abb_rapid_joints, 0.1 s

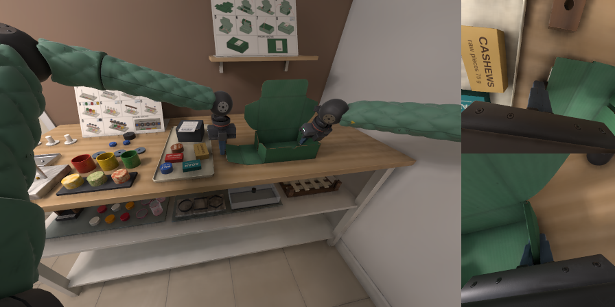R joints 108 49 -107 109 -102 60 -135, 839 -196 870, 47 17 -87, 34 -94 1, 8. L joints 123 41 -124 115 108 -71 84, 692 166 862, 0 0 -100, 35 -94 0, 0. Torso joints 461. Base. Camera 149 17 1238, 81 17 -57, 20 -98 0
T_ROB_R: MoveAbsJ [107.6,49.4,-107.3,109.4,-101.8,59.9,-135.5], vmax, fine, tool0;
T_ROB_R: g_MoveTo 8.3;
T_ROB_L: MoveAbsJ [123.4,41.3,-124.0,115.3,108.2,-70.8,84.1], vmax, fine, tool0;
T_ROB_L: g_MoveTo 0.0;
Set_torso [460.9];
Set_base [0.0,0.0,0.0];

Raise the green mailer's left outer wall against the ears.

T_ROB_R: MoveAbsJ [107.6,49.4,-107.3,109.4,-101.7,59.8,-135.5], vmax, fine, tool0;
T_ROB_R: g_MoveTo 4.3;
T_ROB_L: MoveAbsJ [123.5,40.2,-123.5,114.7,108.8,-70.9,84.4], vmax, fine, tool0;
T_ROB_L: g_MoveTo 0.1;
